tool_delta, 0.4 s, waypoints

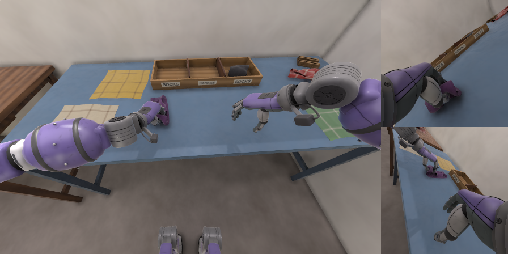R 191 348 272, 0 100 0, -72 0 70, 62, tips 15 8 125, 21 86 125, 4 86 126, -13 86 122. L -130 425 355, 9 92 37, -23 38 -90, 11, tips 16 -38 122, 21 -63 124, 4 -64 124, -13 -63 121. Base. Head 0 54. Camera 451, 0 81 59, 100 0 0

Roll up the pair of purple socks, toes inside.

R500500500500500500501t500500500i500500500m500500500r500500500 L500499502499501500489t501493498i500506499m501504500r500504500 B500500500 E500500
